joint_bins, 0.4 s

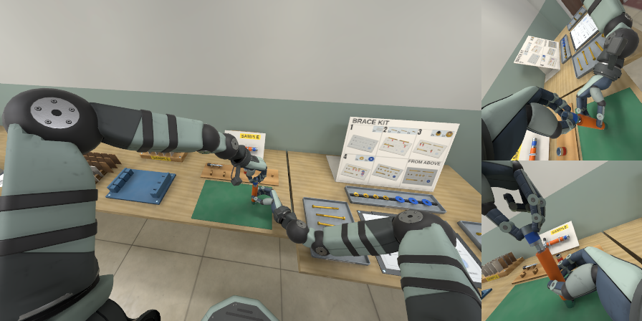R joints 85 31 40 110 -52 35 -29, 510 10 70, 25 94 -24, 97 -24 6, 16, tips 13 25 104, 18 53 105, 3 53 105, -10 51 102. L joints 135 18 41 104 13 -14 -57, 507 14 164, 5 1 -100, -47 88 -1, 12, tips 13 -26 104, 20 -50 105, 5 -51 105, -8 -36 48. Torso joints 673. Base. Camera 136 12 610, 71 11 -69, 15 -99 0

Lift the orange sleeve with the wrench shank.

128 128 128 128 128 128 128 3 128 128 129 128 128 128 128 128 128 129 129 128 125 128 127 129 127 131 127 0 128 128 128 128 128 128 128 128 128 128 128 128 128 128 128 128
